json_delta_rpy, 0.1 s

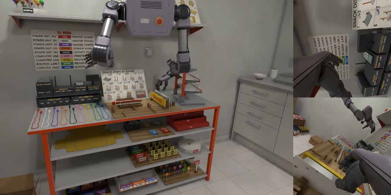R 274 -162 139, -5 18 -98, -25 95 19, 28, tips 15 25 124, 22 68 125, 5 68 125, -11 40 66, -27 38 59. L 235 436 354, 5 86 -51, -98 -6 -21, 96, tips 15 12 123, 26 -105 124, 5 -106 125, -16 -106 122, -40 -102 103. Base. Camera -1297 187 555, 95 -14 -29, -13 -99 2

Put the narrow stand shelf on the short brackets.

{"right": {"position": {"x": 0.0, "y": 0.1, "z": -7.0}}}
